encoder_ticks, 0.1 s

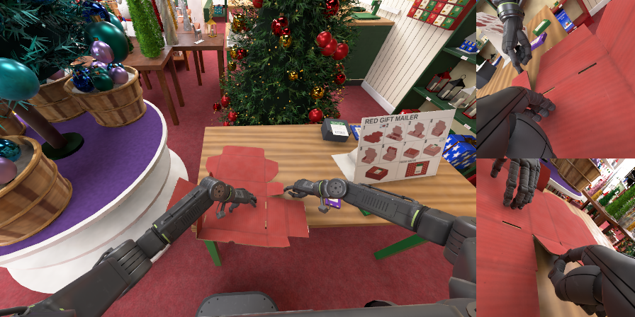R joints 39 58 -75 84 101 -21 -45, 489 -262 19, 6 11 -99, 70 71 12, 0, tips 28 66 79, 22 89 103, 4 34 54, -9 32 49, -19 32 46. L joints 26 12 -49 80 52 -58 -42, 453 -39 13, 2 -3 -100, -20 98 -3, 81, tips 14 10 102, 18 -89 104, 3 -90 105, -11 -90 102, -23 -88 86. Torso joints 798. Base. Head -3 49. Camera 128 -6 686, 66 -3 -75, -5 -100 0
2494,2708,1200,3009,3200,1805,1539,0,28,66,79,22,89,103,4,34,54,-9,32,49,-19,32,46,2346,2189,1492,2959,2636,1386,1569,81,14,10,102,18,-89,104,3,-90,105,-11,-90,102,-23,-88,86,798,0,0,2048,2016,2602

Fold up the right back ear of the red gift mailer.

2527,2704,1177,3058,3106,1842,1635,0,28,65,79,24,92,102,5,34,54,-9,32,50,-18,31,47,2346,2185,1490,2939,2636,1391,1562,72,13,6,102,18,-89,104,2,-80,108,-10,-90,102,-23,-88,86,798,0,0,2048,2017,2602
